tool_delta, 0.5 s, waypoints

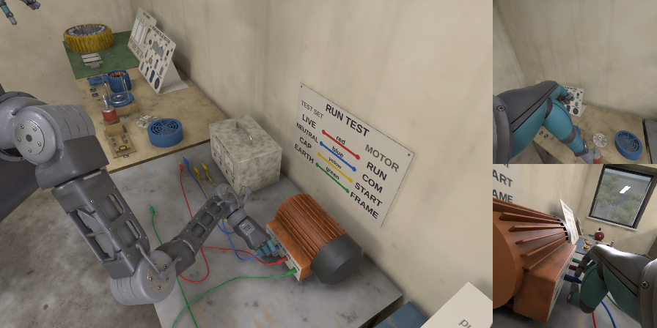R 78 803 530, 50 86 -13, 42 -37 -83, 5, tips 17 33 107, 18 62 108, 7 45 63, -10 43 55. L -751 279 1121, 51 86 7, -24 22 -95, 96, tips 15 12 123, 21 -106 124, 4 -106 125, -13 -107 122. Base. Camera 840, 0 65 76, 100 0 0

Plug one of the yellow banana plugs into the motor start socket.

R501493463503501497507t500494500i499504500m500499510r500497510 L500500500 B500500500
